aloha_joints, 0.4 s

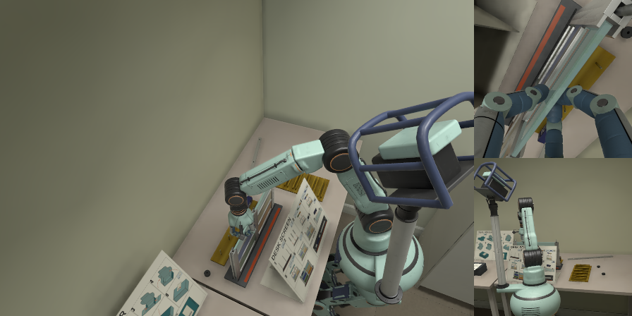R joints -19 14 97 -2 62 30, 431 152 220, -5 1 -100, 98 -18 -5, 4, tips 0 -13 147, 7 6 145, -6 6 144. Torso joints 224. Base. Camera 213 721 1266, 24 -65 -72, -96 -27 -8
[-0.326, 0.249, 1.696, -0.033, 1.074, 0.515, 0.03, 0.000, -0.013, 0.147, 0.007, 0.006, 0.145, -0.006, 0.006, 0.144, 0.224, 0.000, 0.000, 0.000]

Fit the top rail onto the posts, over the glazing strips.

[-0.326, 0.250, 1.697, -0.033, 1.073, 0.515, 0.98, 0.000, -0.078, 0.148, 0.070, 0.040, 0.147, -0.068, 0.039, 0.147, 0.224, 0.000, 0.000, 0.000]
